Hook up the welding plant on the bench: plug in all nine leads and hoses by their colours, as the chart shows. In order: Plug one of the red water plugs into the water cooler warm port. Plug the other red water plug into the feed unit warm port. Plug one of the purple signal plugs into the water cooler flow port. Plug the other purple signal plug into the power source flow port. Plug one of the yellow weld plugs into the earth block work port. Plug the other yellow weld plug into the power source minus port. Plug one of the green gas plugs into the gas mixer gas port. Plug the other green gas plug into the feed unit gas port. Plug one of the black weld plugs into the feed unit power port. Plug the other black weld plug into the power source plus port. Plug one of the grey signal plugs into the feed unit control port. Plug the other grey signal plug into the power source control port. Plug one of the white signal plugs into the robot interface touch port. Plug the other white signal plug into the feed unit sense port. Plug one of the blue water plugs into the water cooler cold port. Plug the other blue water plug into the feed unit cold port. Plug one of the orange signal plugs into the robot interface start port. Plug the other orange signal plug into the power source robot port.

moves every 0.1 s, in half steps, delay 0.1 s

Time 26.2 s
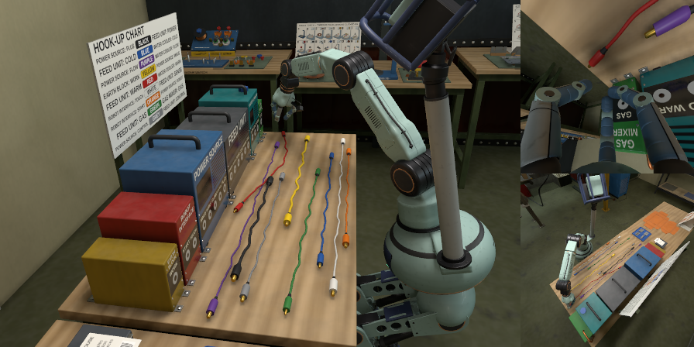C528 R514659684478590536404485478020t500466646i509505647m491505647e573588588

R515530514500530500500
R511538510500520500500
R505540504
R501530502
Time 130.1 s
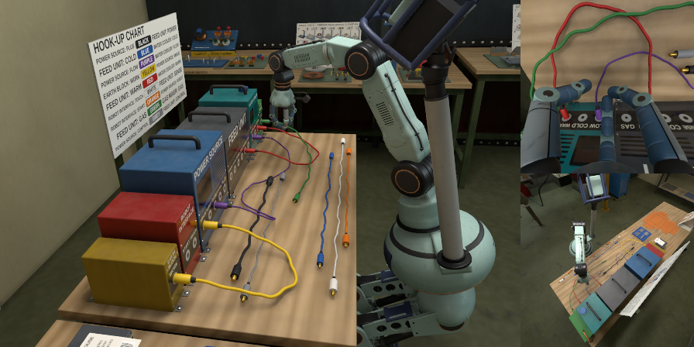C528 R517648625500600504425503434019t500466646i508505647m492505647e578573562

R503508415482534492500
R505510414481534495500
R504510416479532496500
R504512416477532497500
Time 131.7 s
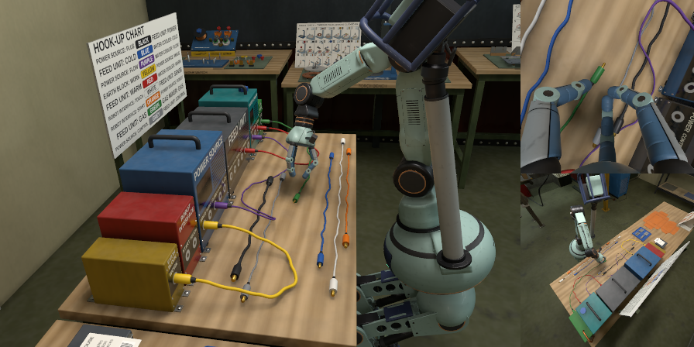C528 R524663553474587459405486528019t500466646i508505647m492505647e603563540

R502540487497504502500
R499526498
hold
hold
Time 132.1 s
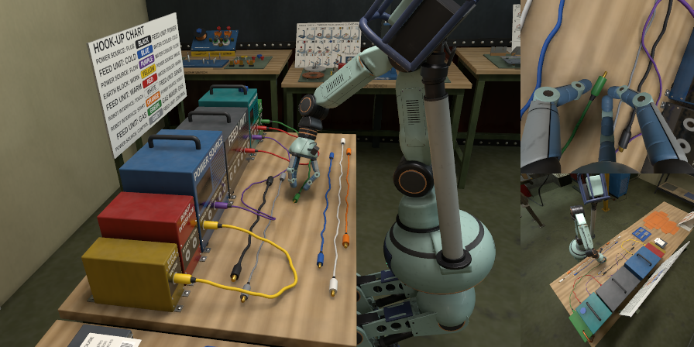C528 R524668551473586458406485530019t500466646i508505647m492505647e601564541

hold
hold
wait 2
R493516504500504500500
R488530507499508498500
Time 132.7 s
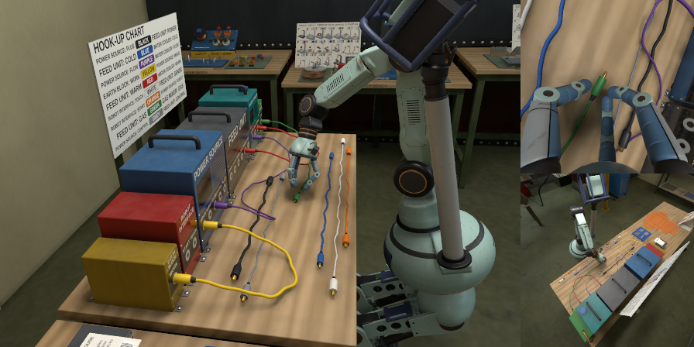C528 R524669552472586458406485531019t500466646i508505647m492505647e600564541

R491536505
R497534502
R498528501
R500520500
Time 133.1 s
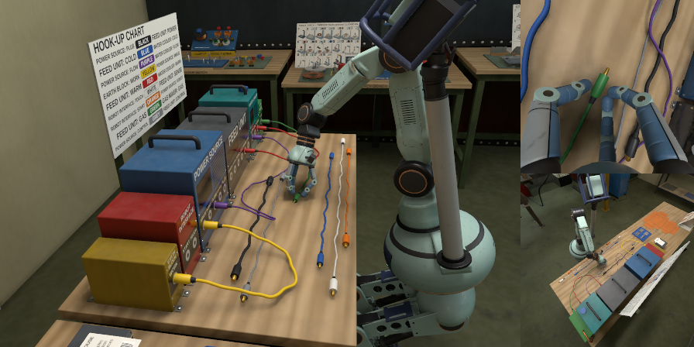C528 R522677552472586458407486534019t500466646i508505647m492505647e595565545

R500510500
Rt500500501
Rt500500502
hold
Rt500504501i495497500m505497500
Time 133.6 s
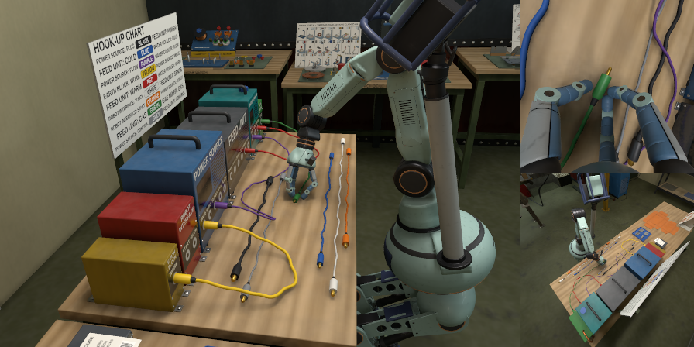C528 R523677552473586458407487534018t500468646i508505647m492505647e594565545

Rt500505500
R497504499t500505500
Rt500506500
R497504499t500505500
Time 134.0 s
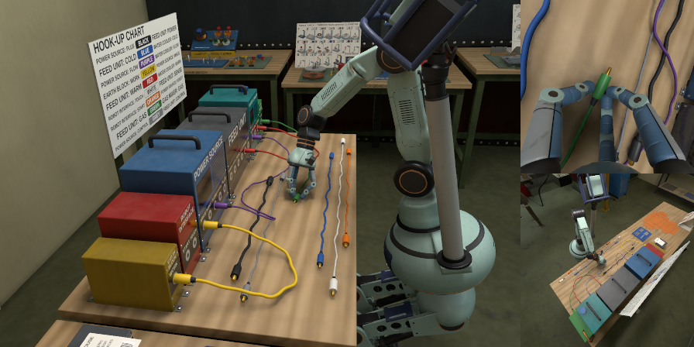C528 R523677552473587458407487534012t500472647i507503648m493503648e594565545

Rt500505499i491496495m509496495
Rt500515494i477488484m523488484
Rt500525487i467482470m533482470
R497500499t500528485i464481465m536480464
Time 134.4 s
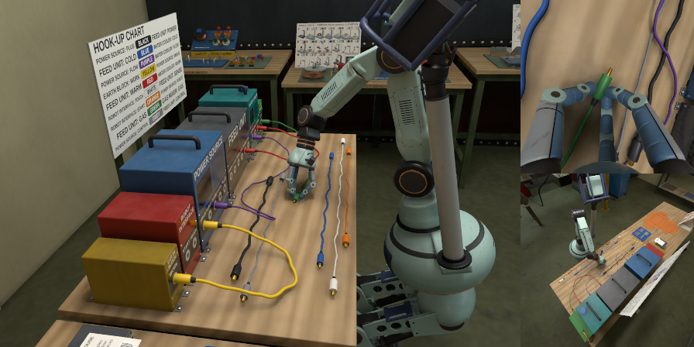C528 R523678552473587458407487534008t500475646i505501647m495501647e594565545

R498484501m536481464
R499462503500502500500t500525488i467483469m534482469
R496442514500510500500t500518492i473486478m528485477
R494434529500516500500
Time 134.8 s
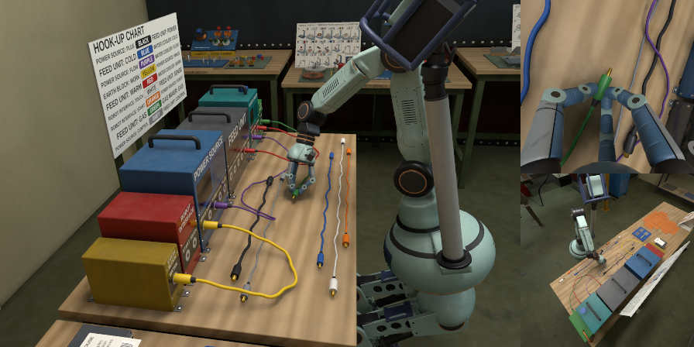C528 R522672553472587459407487535007t500476645i505501647m495502647e597564543

R491442547500524500500
R486458559500532500500t500521490i469484473m531483473
R485464565501536502500t500524488i467483469m534482469
R486464562501536502500t500521490i470484474m531483473
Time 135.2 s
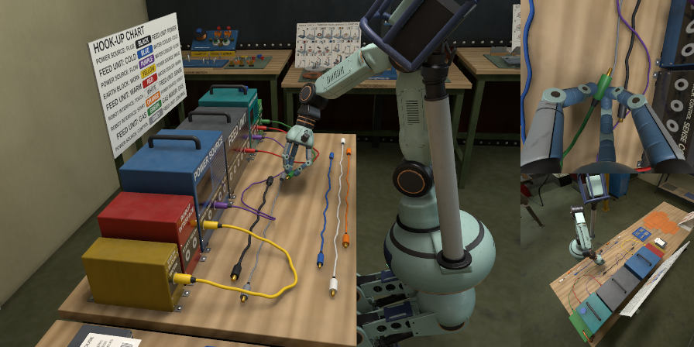C528 R519659566462586467418486556007t500476645i505501647m495502647e602563539

R487466564500536500500t500518492i472486478m528485477
R485470565502536499500t500520491i471485476m530484475
R484474563503536501500
R487478561501536502500t500523489i468484471m533483471
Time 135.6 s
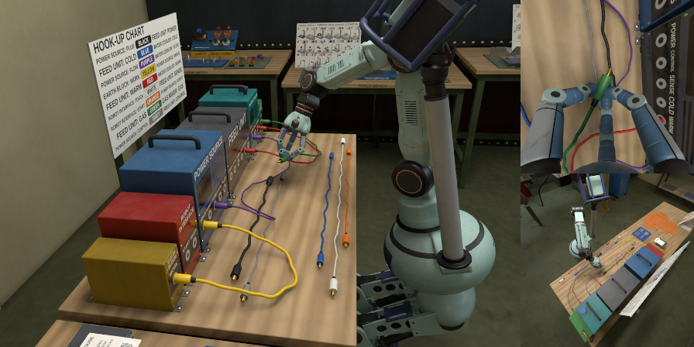C528 R515652580455586478437486576007t500476645i505501647m495502647e601564539

R487484561500536500500t500522490i469484473m532483472
R486490562502536499500t500518492i472486477m528485477
R486496562503536501500
R485500560501536502500t500521490i470484473m531483473
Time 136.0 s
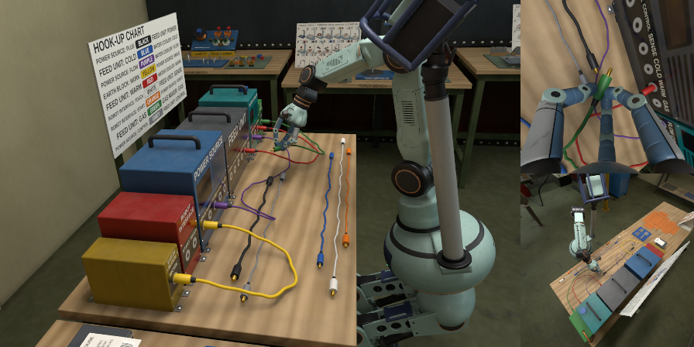C528 R512650593451587490457486589007t500476645i505501647m495502647e599564541

R486506559501534502500t500524488i467483469m534482468
R486510562503536501500t500523489i468483471m533482470
R486514562502536499500t500524488i467483469m534482468
R486518559502536499500t500526486i465481465m536480464
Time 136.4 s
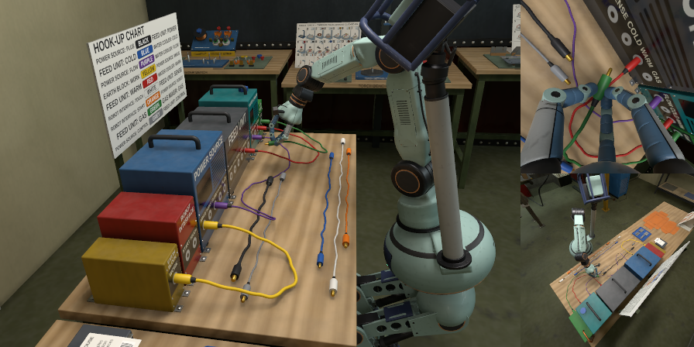C528 R509652607450586504483486597007t500476645i505501647m495502647e595565544

R486520559503536501500
R483520559501534502500
R478524553501530502500
R473530544502526499500
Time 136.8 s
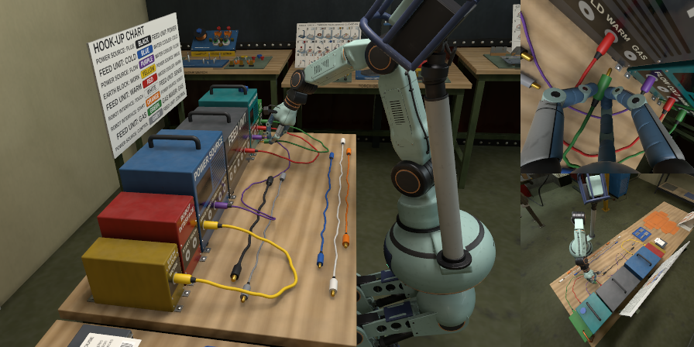C528 R505656620452586516508486599007t500476645i505501647m495502647e590567550

R471532529502516499500
R472528512
R483518503t500524488i467483469m534482468
Rt500518492i473486477m528485477
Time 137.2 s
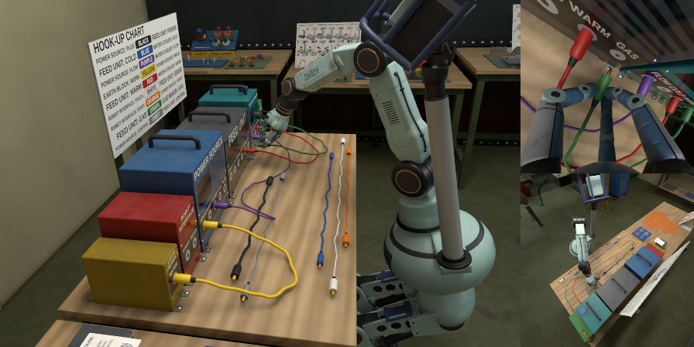C528 R499663626455587521518485597007t500476645i505501647m495502647e582570557

hold
hold
hold
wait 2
R488498503500504500500
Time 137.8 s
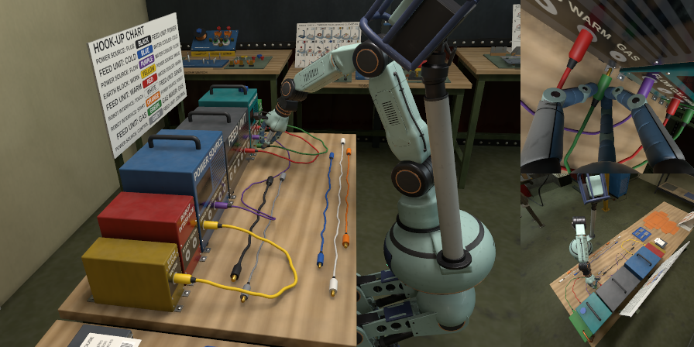C528 R499663626455586522518485597007t500476645i505501647m495502647e582570557

R475496505
R475498505
R481500504500502500500
R487498501
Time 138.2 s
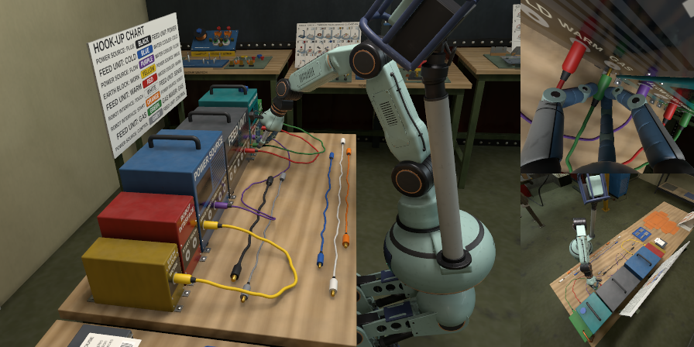C528 R494662627455587522520485597007t500476645i505501647m495502647e580572559

R489500502
hold
Rt500520491i471485476m530484475
Rt500523489i468484471m533482470
Rt500525487i466482467m535481466
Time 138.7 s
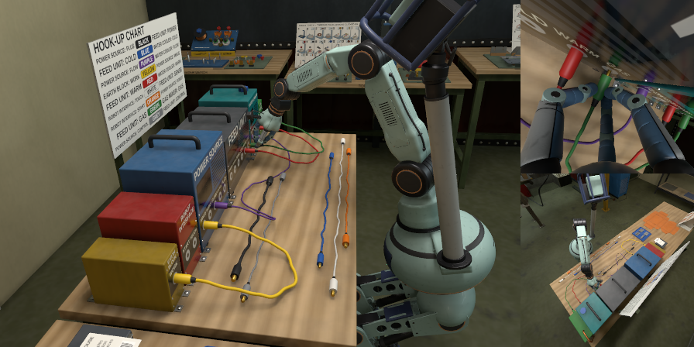C528 R493662627455587523520485597007t500476645i504501647m495502647e579572559

R497500502t500526486i465481465m536480464
R492500502
R488500503500498500500
R483500503
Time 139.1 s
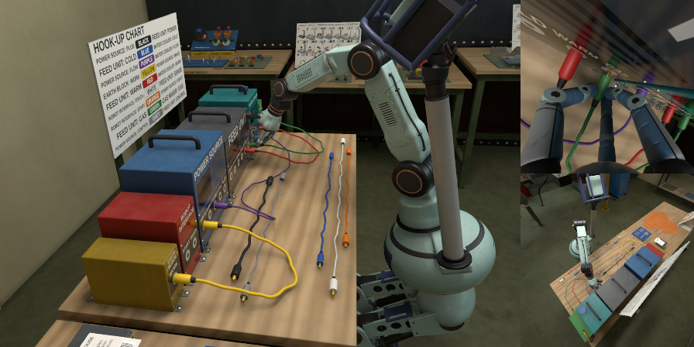C528 R493662627455587522520485597006t500476645i504501647m495502647e579572559

R483500503
R481500504501500502500
R480502505
R483502503
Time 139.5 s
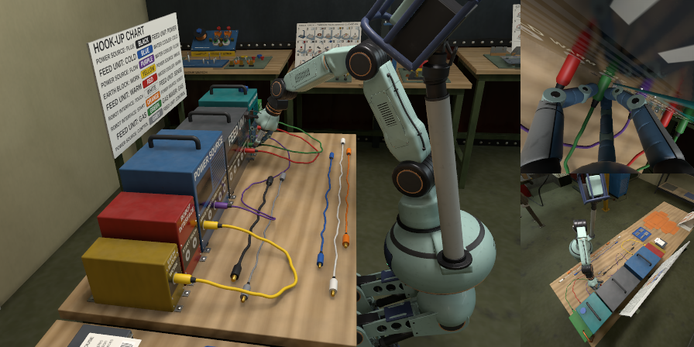C528 R490662627455587522519485597006t500476645i503501646m494501648e577573561

R486500504501500502500
hold
hold
R498500501
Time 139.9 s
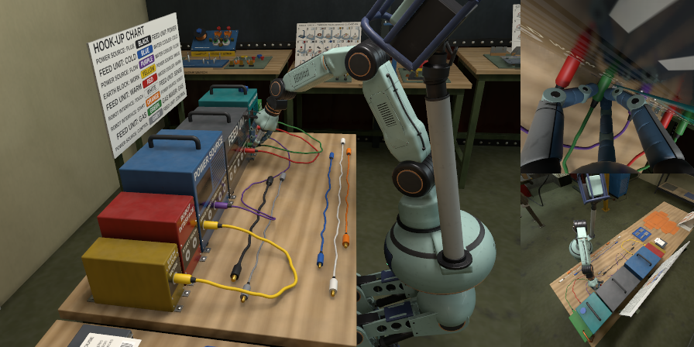C528 R490662627456587522518485597006t500477644i503501646m493502648e577573561

R507500500
R507500500
Rt500523489i468482469m535482468
Rt500524488i467482467m536481466
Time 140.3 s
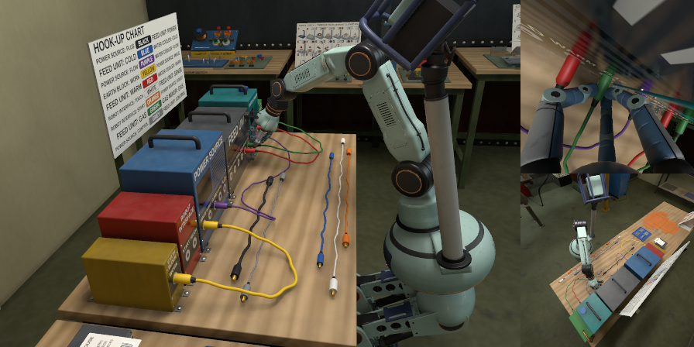C528 R491662627455586522519485597006t500476645i504501647m494502648e578573560

Rt500526487i465481465m537480464
hold
R504500500
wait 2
Rt500490500i496499496m506498495
Rt500484499i505504500m497503499
hold
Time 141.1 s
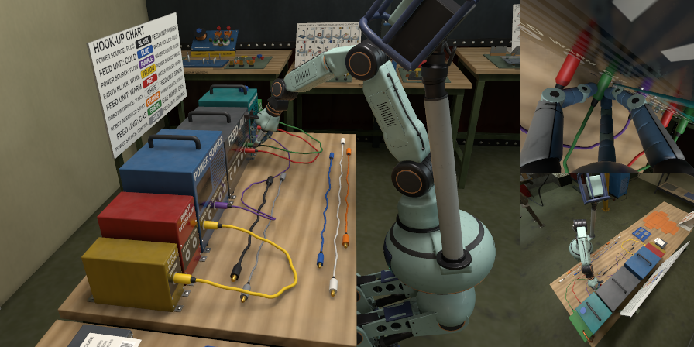C528 R491662627455586522519485597013t500469644i506501647m494502647e578573560

Rt500484499
Rt500495501i501502500
Rt500500502
Rt500504502
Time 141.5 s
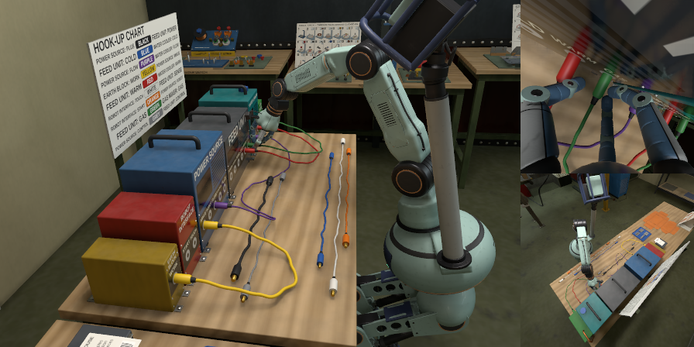C528 R491662627455586522519485597025t500458645i508505647m492505647e578573560

Rt500503502
hold
hold
hold
R509480499
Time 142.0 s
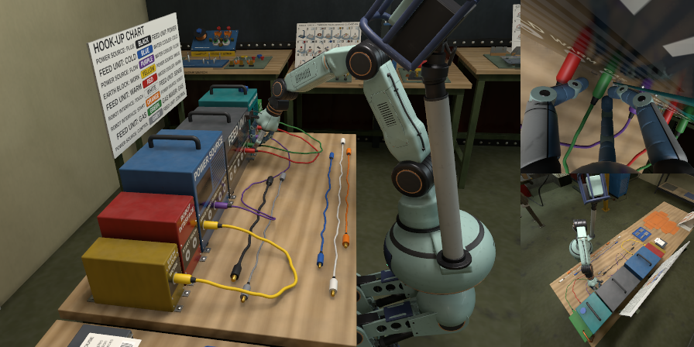C528 R491662627455586522519485597023t500461647i508505647m492505647e578573560

R520460498
R539444491
R551442484498496497500
R541454476498484489500
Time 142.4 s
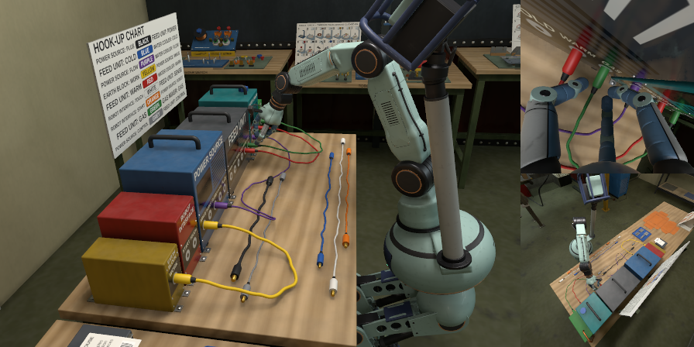C528 R496655626455586522519485597023t500461647i508505647m492505647e583570556

R521476469501474483500
R506488466501470478500
R499494466501468478500
R494496466502468480500
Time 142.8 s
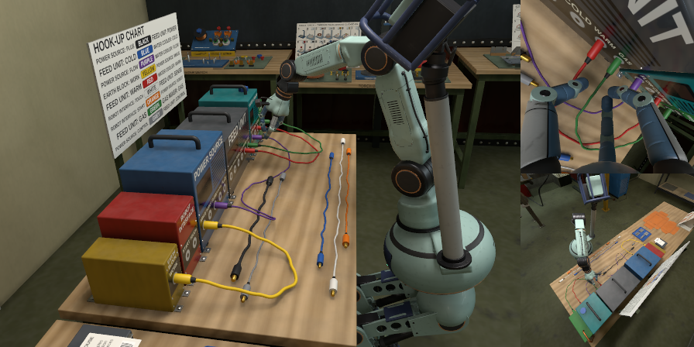C528 R502648620461591516500483599023t500461647i508505647m492505647e587568552

R494496466502470480500
R496498465505470481500
R496498465505468481500
R496500465505468481500
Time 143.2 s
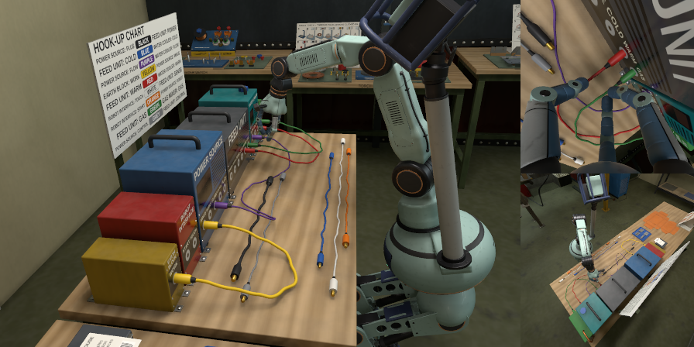C528 R501647612472595511474482595023t500461647i508505647m492505647e585568553

R496504465508470482500
R495504464510470482500
R495506461510470482500
R495510461509470483500
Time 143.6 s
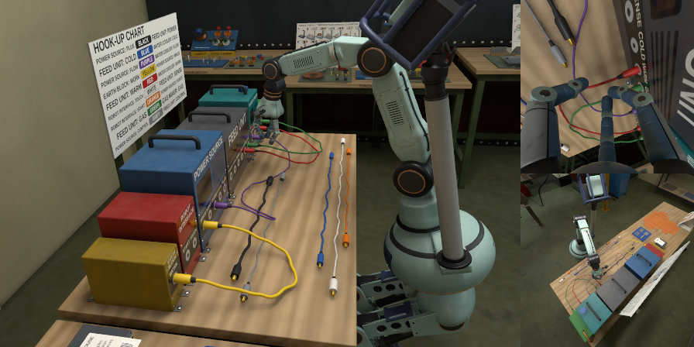C528 R501648604483598511450482584023t500461647i508505647m492505647e584569552

R496512463510470485500
R495514461512470486500
R497514460514468485500
R497518460515468486500
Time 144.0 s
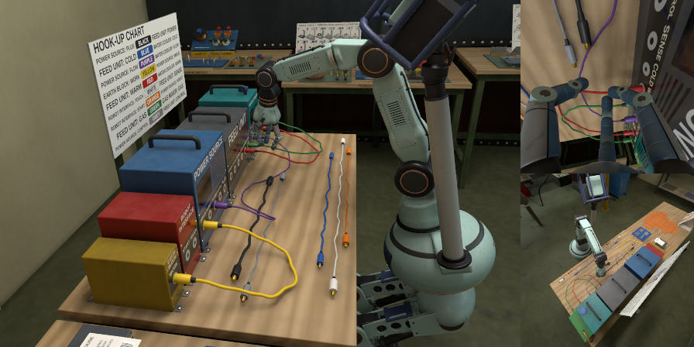C528 R500651594492598518427482566023t500461647i508505647m492505647e583569550

R497520460513470487500
R499520459514470489500
R499524459516470488500
R499524459517470490500
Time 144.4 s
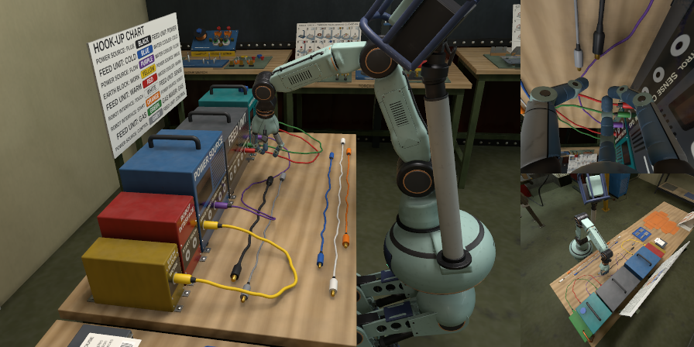C528 R500654587496596527414483547023t500461647i508505647m492505647e583569548

R499524459518470492500
R501530462517472493500
R501538467513476495500
R499542479508486498500
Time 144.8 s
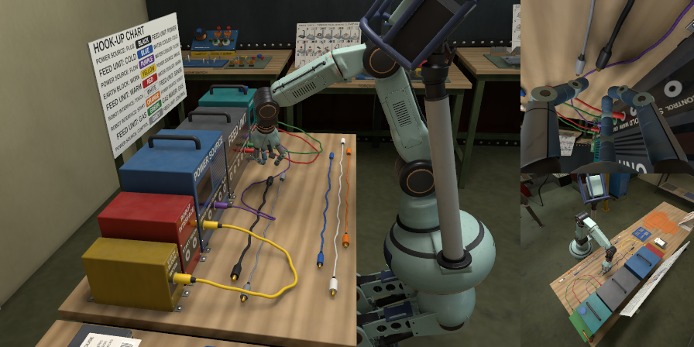C528 R500661578494591540404484522023t500461647i508505647m492505647e583569545

R500542493
R502526499
R500508500
hold
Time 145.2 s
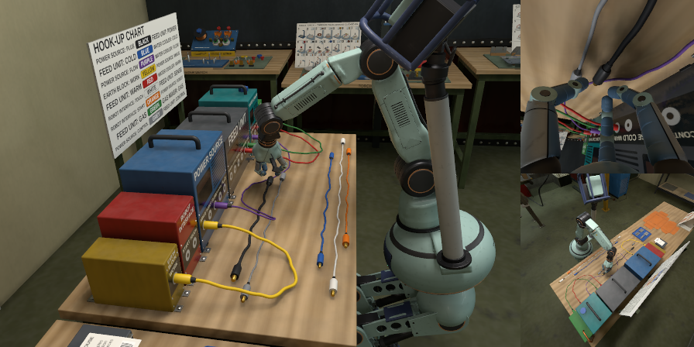C528 R500668576493590542403485518023t500461647i508505647m492505647e580570545

hold
hold
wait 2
R496514500500500496500
R490530499499500491500
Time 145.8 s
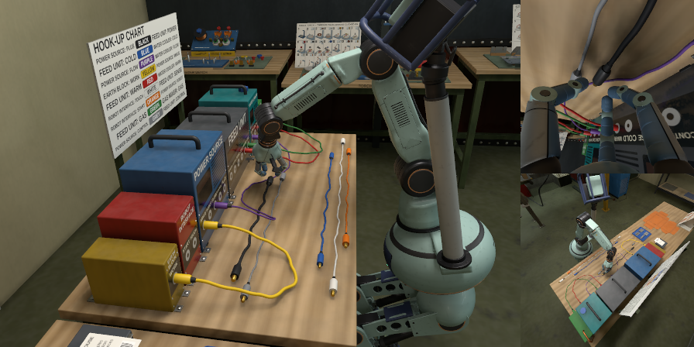C528 R500668576494590542403485518023t500461647i508505647m492505647e580570545

R492538498499500491500
R496536498
R500526500
R500520500
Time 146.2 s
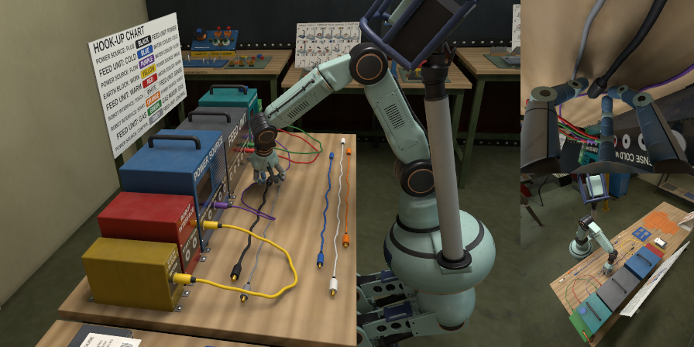C528 R499676576498591542402490518023t500461647i508505647m492505647e574573546

hold
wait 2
Rt500505500i496497500m504498500
R500500500
Ri496498500m504498500
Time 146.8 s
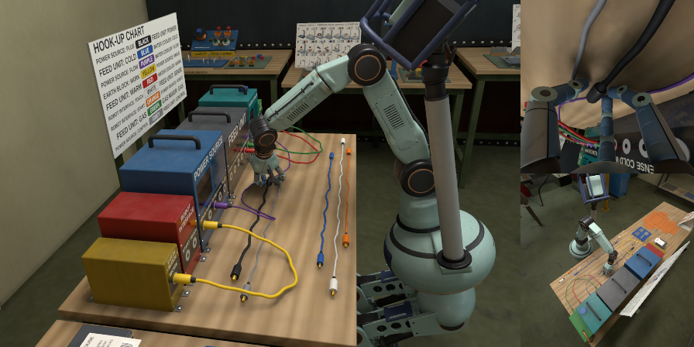C528 R499678576498591542402490518019t500464647i507503647m493504647e573573546

Rt500505500
Rt500505500i497499499m503499499
Rt500505500
Rt500506498i490495494m510495494
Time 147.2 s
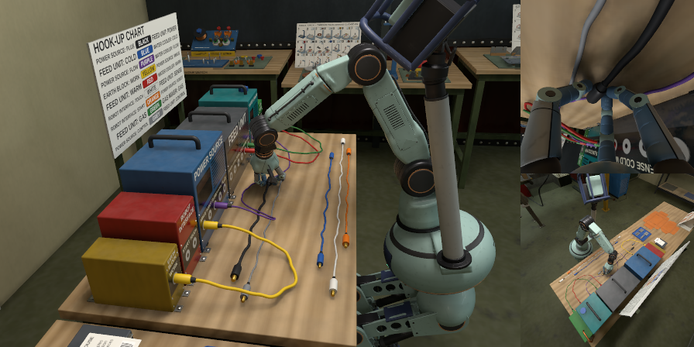C528 R499678576498591542402490518015t500468647i507503648m493503648e573573546

R498496501t500517493i476487482m523487483
R500480500t500527487i466481468m533481469
R501458502t500528486i465481465m535481466
R503434510500498500500t500528486
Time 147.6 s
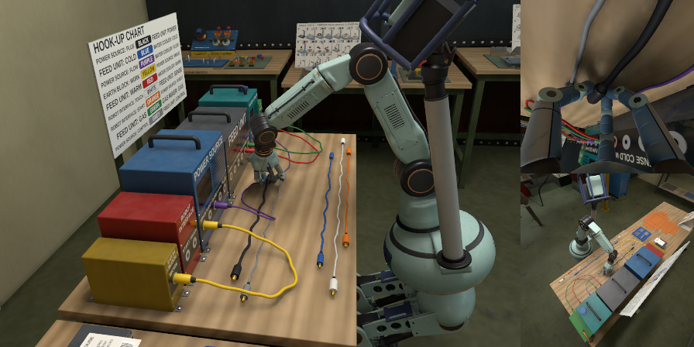C528 R499673576498591542402489518011t500470646i505502647m495502646e575572546

R507416519500496500500t500528487i465481466
R514408531500492500500
R518406543501486502500
R519406547501486502500
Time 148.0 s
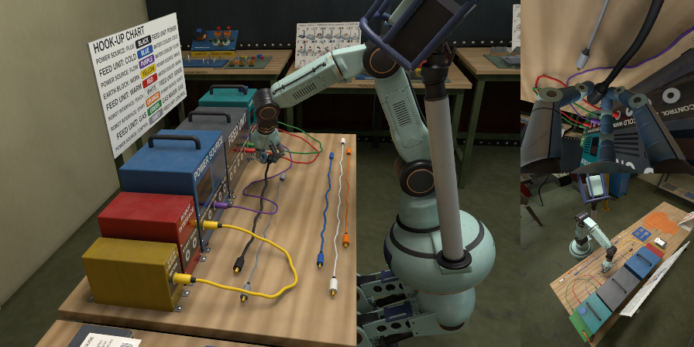C528 R502653582494591542401488511010t500471645i505502647m496502646e586567546

R519406547500486500500
R520406549500486500500
R520406549501486502500
R520404549501486502500
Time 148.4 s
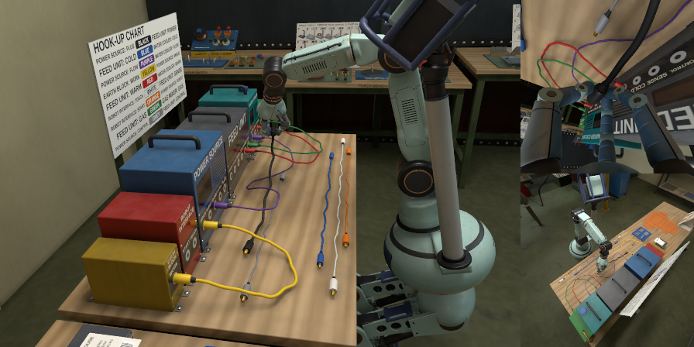C528 R505633593488591540401487500010t500471645i505502647m496502646e596565544

R520404549501486502500
R519408547501486502500
R519408547501484502500
R518404543500482500500
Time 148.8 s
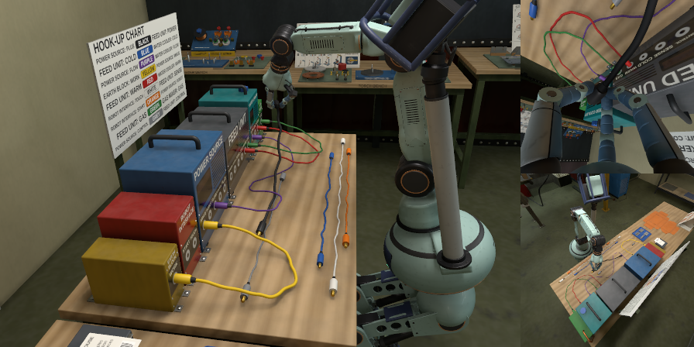C528 R509612603482590538402485488010t500471645i505502647m496502646e599564543

R516410528502480499500
R505438485502472499500
R493470441500466500500
R488488417500464500500
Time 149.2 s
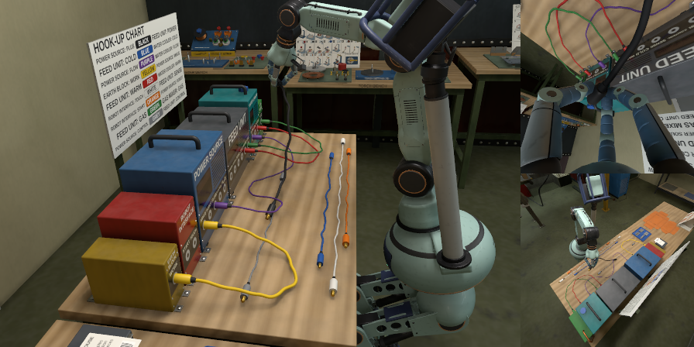C528 R510598601474590534406485468010t500471645i505502647m496502646e601564541

R486496406500462500500
R484500402500462500500
R486504406498462501500
R484508410497462499500
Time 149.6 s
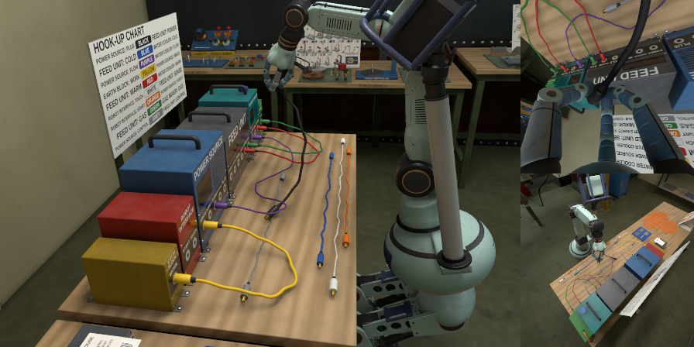C528 R507598580465590526420486442010t500471645i505502647m496502646e610563540

R484516414497464499500
R481532421497462499500
R481548432498462501500
R481570453498466501500
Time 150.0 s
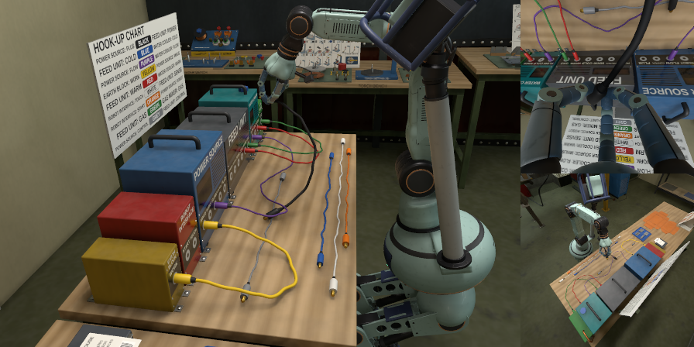C528 R503604562459590515439486422010t500471645i505502647m496502646e614562542

R481590472497468499500
R479602484499470498500
R480604493500474500500
R481606495498476501500
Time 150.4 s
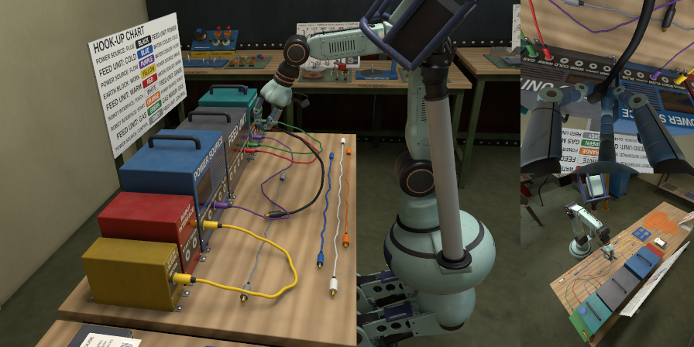C528 R499625557458590506458486410010t500471645i505502647m496502646e611563542

R482604497498476501500
R482606497500476500500
R480602498500476500500
R476596498500480500500
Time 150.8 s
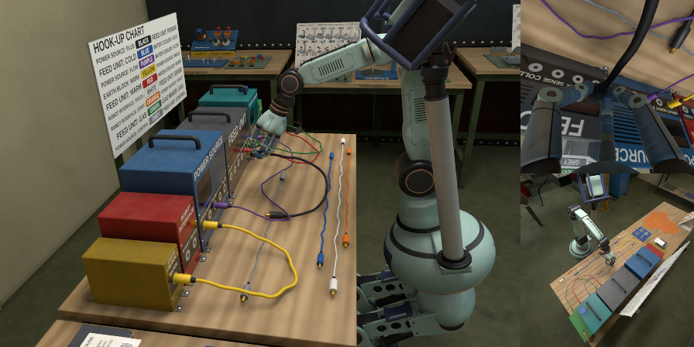C528 R495646556457590498473485405010t500471645i505502647m496502646e605563543

R472584500500484500500
R472562503
R474540506500498500500
R483518503
